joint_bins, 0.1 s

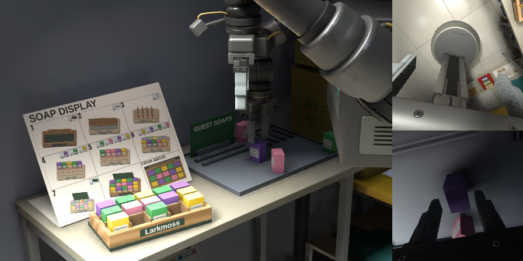R joints 84 88 -118 107 -58 -10 -31, 294 -582 85, 0 0 -100, -69 -73 0, 46. L joints 128 9 -86 132 -69 34 -140, 313 50 428, 0 0 -100, 0 -100 0, 110. Torso joints 881. Base. Camera 259 1253 821, 11 -92 -36, -99 -11 -2

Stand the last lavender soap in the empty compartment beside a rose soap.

126 127 127 127 131 128 128 107 128 128 128 128 128 128 128 255 128 128 128 128
